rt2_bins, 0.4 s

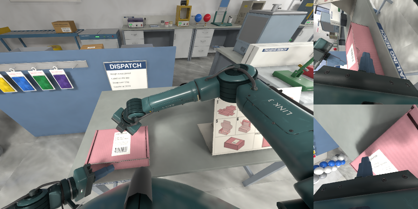R 458 123 910, 28 44 -85, -46 -72 -52, 0. L 304 155 865, 52 -72 -45, -26 36 -89, 0. Base. Head -6 42. Camera 113 -9 1363, 74 -8 -67, -11 -99 0

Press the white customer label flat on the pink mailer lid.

0 128 128 134 128 128 128 255 128 128 128 128 128 128 254 128 128 128 128 128
